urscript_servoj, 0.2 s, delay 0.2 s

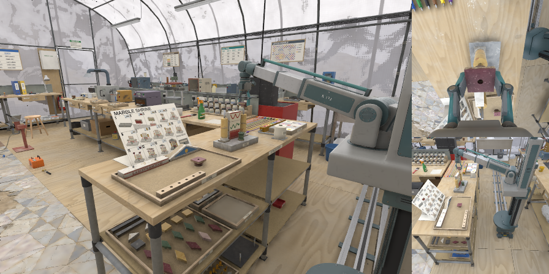R joints 13 105 143 143 0 -105 -98, 751 -162 1117, 0 0 -100, -100 8 0, 53. Torso joints 661. Base. Camera -16 1086 1294, 64 -72 -27, -75 -66 0
servoj([0.2257, 1.8339, 0.143, 0.143, -0.0022, -1.8371, -1.7178])
rq_move(114)
set_torso([0.661])
set_base([0.000, 0.000, 0.0000])

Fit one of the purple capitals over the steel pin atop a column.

servoj([0.2258, 1.8178, 0.141, 0.141, -0.0022, -1.8205, -1.7178])
rq_move(142)
set_base([0.000, 0.000, 0.0001])
